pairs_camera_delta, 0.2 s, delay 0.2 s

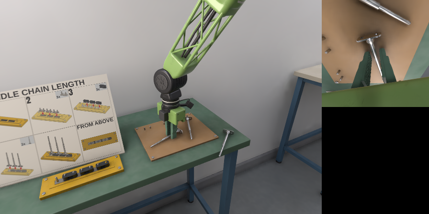R 41 119 771, 3 90 44, 60 34 -72, 20. Base. Camera 1299, -8 -88 -47

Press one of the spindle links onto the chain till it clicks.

position x=-1 y=-2 z=-2 rotation rx=+2.9 ry=+1.7 rz=-3.6 grip=-1 | base forward=+0 left=+0 turn_left=+0.0
